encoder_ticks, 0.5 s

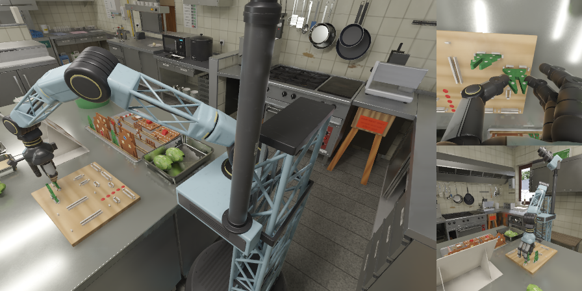R joints -45 57 -22 71 21 56 19, 761 456 100, 2 0 -100, 100 3 2, 30, tips 0 -11 175, 30 68 178, 0 43 178, -30 68 178. Torso joints 568. Base. Camera -263 559 794, 51 -65 -57, -77 -64 3
1533,2692,1799,2855,2293,2680,2262,30,0,-11,175,30,68,178,0,43,178,-30,68,178,568,0,0,2048

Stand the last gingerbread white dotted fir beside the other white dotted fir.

1524,2700,1794,2861,2286,2654,2264,16,0,-9,174,30,69,178,0,38,177,-30,68,178,568,0,0,2048
